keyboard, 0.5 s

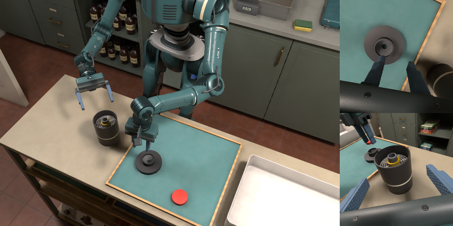R -292 949 839, 35 36 -87, -92 -2 -38, 110. L -101 973 645, -7 100 -5, -95 -5 32, 42. Base. Camera 1932, 0 77 64, 100 -1 0

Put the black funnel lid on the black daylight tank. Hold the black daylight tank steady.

R> d15 f27 s6 e3 l2 L> d19 f7 s14 i3 q7 l3
